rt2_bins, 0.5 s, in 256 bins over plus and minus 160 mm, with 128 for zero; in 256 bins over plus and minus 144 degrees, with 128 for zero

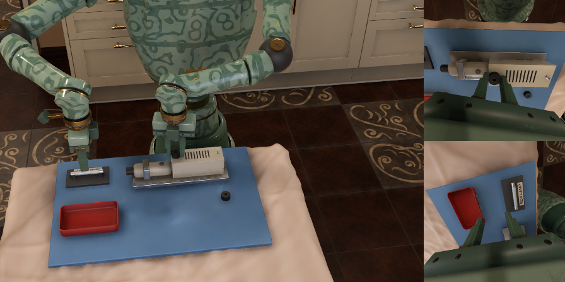R 460 -333 918, 0 -1 -100, -100 2 0, 46. L 412 -92 872, 0 0 -100, 22 98 0, 25. Base. Camera 1635 -178 1949, -75 11 -65, 15 99 0

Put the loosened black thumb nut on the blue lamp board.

0 128 128 128 128 128 128 148 128 128 128 128 128 180 212 128 128 128
